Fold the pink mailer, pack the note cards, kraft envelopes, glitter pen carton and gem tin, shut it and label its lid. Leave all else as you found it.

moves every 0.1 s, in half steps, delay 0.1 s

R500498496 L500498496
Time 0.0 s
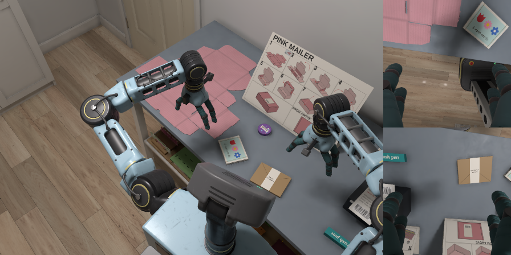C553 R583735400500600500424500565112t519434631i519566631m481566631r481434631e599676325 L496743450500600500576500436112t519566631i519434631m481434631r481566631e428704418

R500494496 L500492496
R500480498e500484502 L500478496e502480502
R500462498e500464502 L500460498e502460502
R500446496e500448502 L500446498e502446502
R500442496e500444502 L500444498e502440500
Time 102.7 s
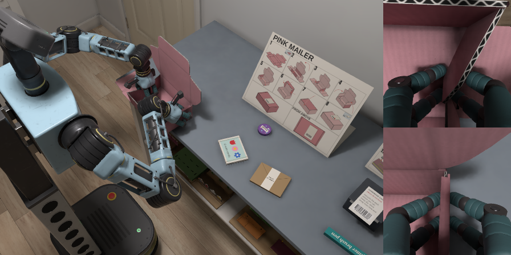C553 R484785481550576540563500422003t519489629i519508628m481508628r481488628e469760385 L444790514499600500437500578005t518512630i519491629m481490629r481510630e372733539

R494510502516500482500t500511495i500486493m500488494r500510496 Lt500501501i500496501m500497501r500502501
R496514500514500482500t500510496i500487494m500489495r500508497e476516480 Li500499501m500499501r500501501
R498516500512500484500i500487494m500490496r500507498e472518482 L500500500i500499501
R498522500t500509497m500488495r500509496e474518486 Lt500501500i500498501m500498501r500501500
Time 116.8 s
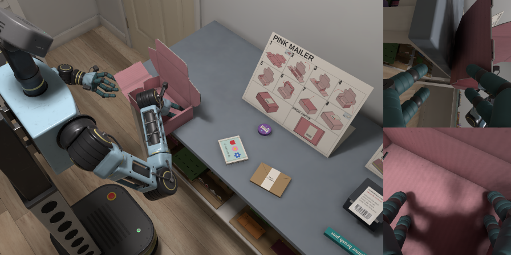C553 R466788492521585549592500460104t519440631i519560631m481560631r481440631e467762393 L406790529595520476519402495049t518532631i519467631m481467631r481533631e299750496

L514440490506536518500
L516440486506538516500
L520442484508540514500t501504501
L524448480508542512500
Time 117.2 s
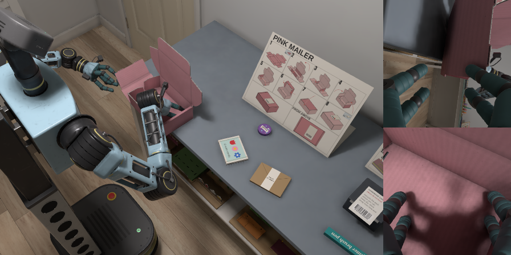C553 R466788492521585549592500461104t519440631i519560631m481560631r481440631e467762393 L408781527586530459527405487048t518531630i519467631m481467631r481533631e299740510

L530454474506544508500
Rm500499501 L532462471504544506500t500504501
L534468471502542502500
L537472469502542500500
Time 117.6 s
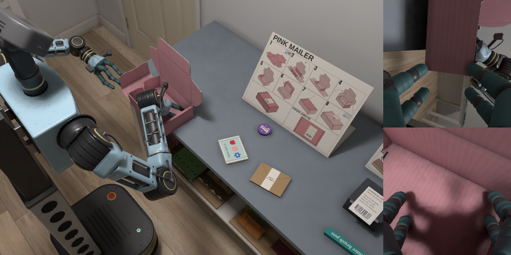C553 R466788492521585549592500461104t519440631i519560631m481560631r481440631e467762393 L412774523572535440527406478051t519534631i519467631m481467631r481533631e305735523

L539476467500542500500t499499500
Rr500497499 L541480467500542500500t499498500
L540488477500540500500
L544492491500538500500i500503501
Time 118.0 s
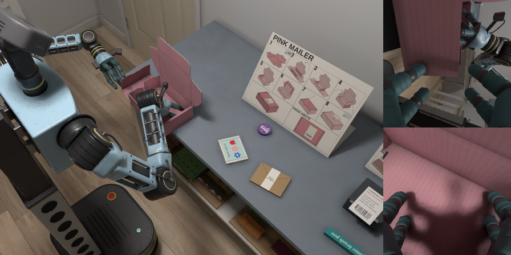C553 R466788492521585549592500461104t519440631i519560631m481561631r481440631e467762393 L418770518554536424521407471054t518534632i519464631m481467631r481533631e318741530

L558494511500528500500i500504501
L572496527500514500500i500504500
Rr500498500 L577496535500492498500i500502500
L569498533500478498500
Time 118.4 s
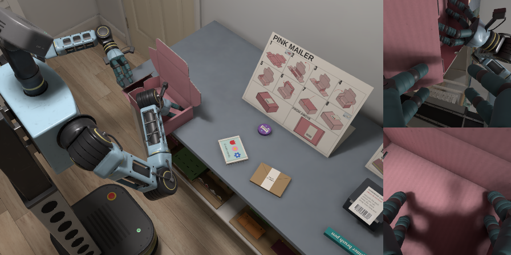C553 R466788492521585548592500460104t519440631i519560631m481560631r481439630e467762393 L427769521546536419518407469049t518534632i519469631m481467631r481533631e333747532

L550500523500476498500
Li500499500
Rr500499500 Li500498500
Li500497500
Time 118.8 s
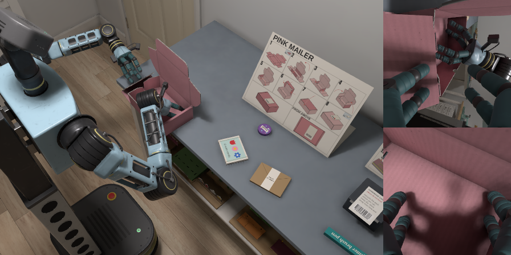C553 R466788492521585549592500460104t519440631i519560631m481560631r481439631e467762393 L433769524554536424520407471048t518534632i519470631m481467631r481533631e336748532

hold
Li500497501
Li500497501
Rr500499501 Li500497501
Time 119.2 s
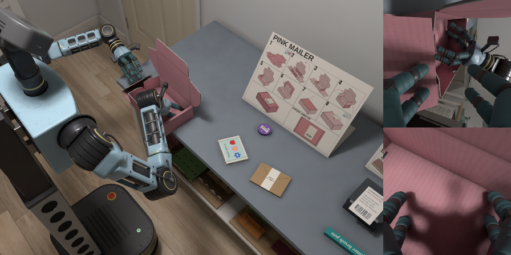C553 R466788492521585549592500460104t519440631i519560631m481560631r481439631e467762393 L434769524554536424520407471050t518534632i519468631m481467631r481533631e335748532

Rr500500501 Li500497500
Li500497500
L502500498500498500500
L508502496508490502500
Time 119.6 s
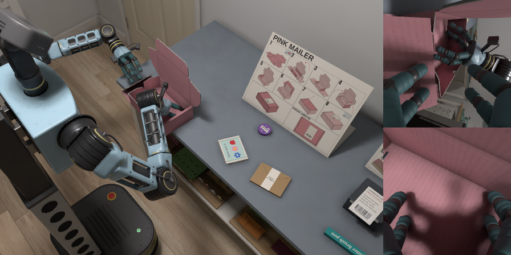C553 R466788492521585549592500461104t519440631i519560631m481560631r481439631e467762393 L434769524555536424520407471051t518534632i519467631m481467631r481533631e335748532

Rm500499500 L514502494516478504500
L518504494522470504500
L520504494526466504500
L522502490528470504500i500501500m500499500
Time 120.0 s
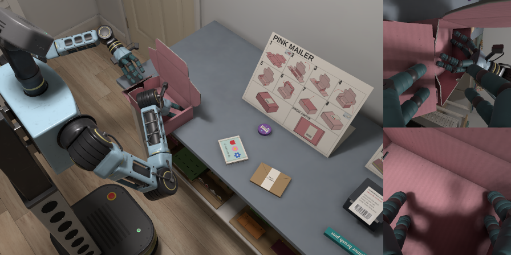C553 R466788492521585549592500461104t519440631i519560631m481560631r481439632e467762393 L436770524562543434526410466052t518534632i519465631m481468631r481533631e332746532

Rr500500499 L522500486530476506500
L524498484530482508500
Rr500500499 L524496484530486510500m500498501
Rr500501500 L524496482532486511500m500498501
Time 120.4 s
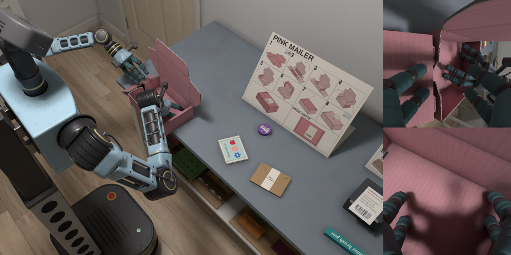C553 R466788492521585549592500461104t519440631i519560631m481561631r481439631e467762393 L440770522567557453537419454052t518534632i519466631m481467631r481533631e328742534

R500510498 L524498482532486511500m500497501r500501500
L524502484536486511500m500498500
Rr500501501 L524504486540486511500m500498500
Rm500498501 L524508488542484511500
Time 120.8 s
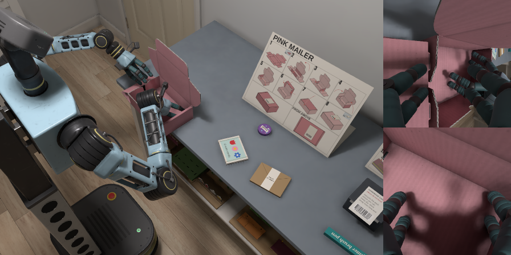C553 R466788492521585549592500461104t519440631i519560631m481561631r481439630e467762393 L443771521566568468544430444052t518534632i519466631m481465631r481534631e330741535

L526510490544484509500m500499500
L524512494540484505500
L520512500534486501500m500501500
Rm500498501r500502501 L516514502528488496500
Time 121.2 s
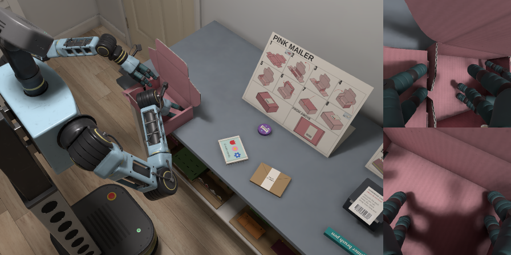C553 R466788492521585549592500461104t519440631i519560631m481560631r481439631e467762393 L447773520565576493553448433052t518534632i519466631m481465631r481534631e337744535

L514516502526490496500i500501500r500499500e514514494
L514516502526492498500t500499500m500502500
L514514502528492500500m500501500
L512514502528492502500t500495499i500506499m500506499r500494499
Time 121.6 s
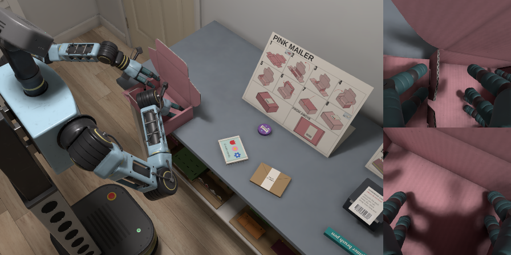C553 R466788492521585549592500461104t519440631i519560631m481560631r481439631e467762393 L449775521565575505556457429051t518533632i519467631m481466631r481533631e339746535

L512514502528494504500t500491498i500513498m500512498r500487498
L510516502528496506500t500484496i500523494m500523495r500477494
L508518502528496508500t500483495i500525492m500526492r500475492
L506520502526498510500t500504502i500494502m500495502r500506502
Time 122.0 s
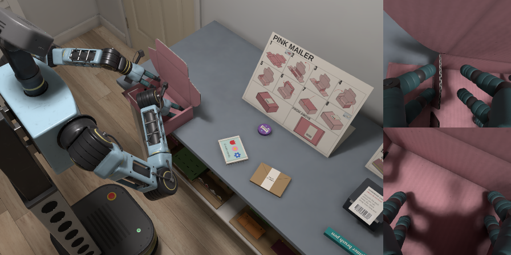C553 R466788492521585549592500461104t519440631i519560631m481560631r481439631e467762393 L451778522563575520559470425023t518521629i519482628m481480629r481518628e344748533

Rr500503501 L504520502526498512500t500504503i500492504m500491504r500509504
L502526504528498516500i500488505m500487506
L498534510530498518500i500497502m500488505r500503502
L496530512522500516500m500485506
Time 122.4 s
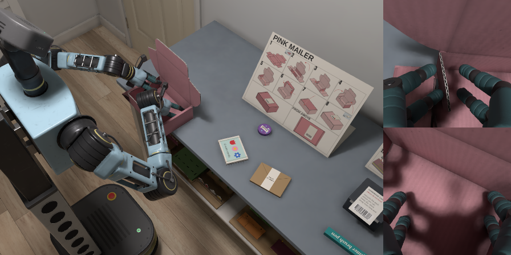C553 R466788492521585549592500461104t519440631i519560631m481560631r481439631e467762393 L451781522557576531562486423028t518522631i519478631m481489627r481522630e348751532

Rm500498501 L496522512514500510500m500480506
Lm500475507
Lm500475505
Lm500482503
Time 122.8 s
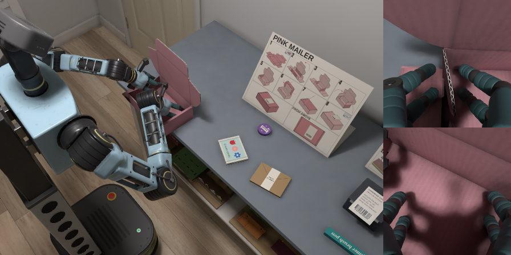C553 R466788492521585549592500461104t519440631i519560631m481560631r481439631e467762393 L450784524553576538563495422028t518522631i519478631m481478631r481522631e351752531

Rr500504501
L498504502500500502500t500499500i500504499m500505499r500497499
L494508504504500504500t500494499i500511497m500518496r500489497e500494506
L494508506506500506500t500488496i500520493m500529491r500480493
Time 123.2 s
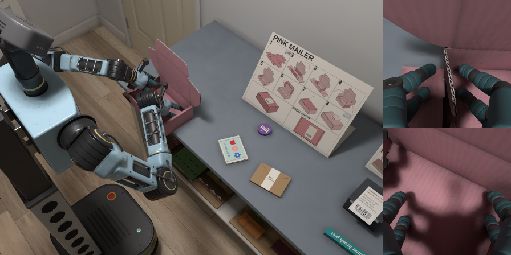C553 R466788492521585549592500461104t519440631i519560631m481561631r481440631e467762393 L450784524552576539563497422023t518520631i519481631m481470633r481519630e351752531

Lt500480491i500530484m500540482r500470485
Rm500497501 L498506500t500477488i500532479m500543476r500465478
Rr500504502 Lt500484491i500523484m500530482
Li500524484m500508498r500467478
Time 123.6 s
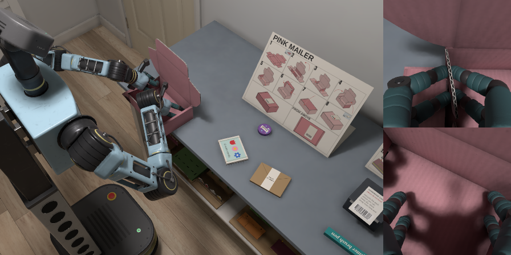C553 R466788492521585549592500461104t519440631i519560631m481560631r481439631e467762393 L450785525550576540563500422000t518509626i519496625m481500622r481512629e352751531

Lm500507499
Lm500507498
Li500524483r500467477
hold
Rr500505501
L496504502502502500500t500488494i500521487m500504499r500470481
L498508498506502496500t500491496i500516490m500498502r500475485
L500510494510502490500t500494497i500513493m500493504r500479488e488516486
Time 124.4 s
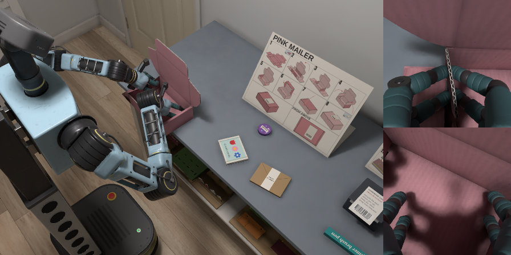C553 R466788492521585549592500461104t519440631i519560631m481560631r481439631e467762393 L450785524551576540563499422000t518509626i519495625m481499623r481512629e352751531

Rr500506501 L502514492514502486500t500495498i500510495m500490506r500481490e480526476
L502518494516502482500t500496499i500509496m500488507r500483492e473534468
L502522496516502484500t500498499i500510494m500488507r500485492e471532468
L502526500512502486500t501500500i500508496m500500501r500488494e474528470
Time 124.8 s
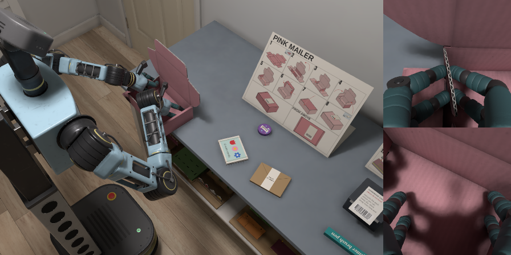C553 R466788492521585549592500461104t519440631i519560631m481561631r481440631e467762393 L450785524556570544563499422000t518508626i519493627m481498623r481511628e350754528

L502530502508502492500i500508496m500499501r500489495e478522474
L502534504i500508496m500498502e484520478
Lt500501501i500507497
Rr500504502 Lm500496504r500489496
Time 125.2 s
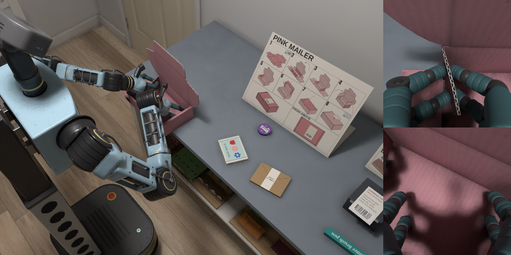C553 R466788492521585549592500461104t519440631i519560631m481561631r481441631e467762393 L450785523561563548563499422000t519508627i519492627m481499622r481512628e346758524

Rm500496501 L502532504500500502500
Rm500496500
Rr500503501 Li500506498
hold
